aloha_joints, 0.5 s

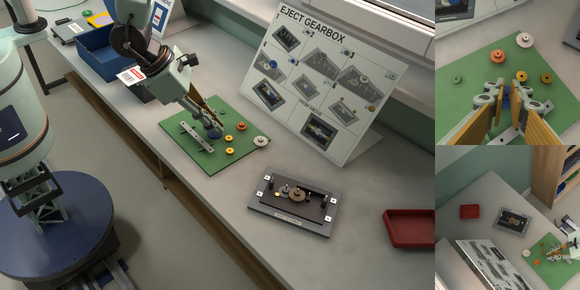R joints -48 52 144 0 -50 0, 460 480 45, 38 41 -83, 74 -67 0, 11. Torso joints 159. Camera 1051 0 757, -53 44 -72, 64 77 0
[-0.843, 0.910, 2.507, 0.007, -0.869, -0.004, 0.06, 0.159]

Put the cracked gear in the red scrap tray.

[-0.843, 0.902, 2.508, 0.007, -0.862, -0.004, 0.12, 0.159]
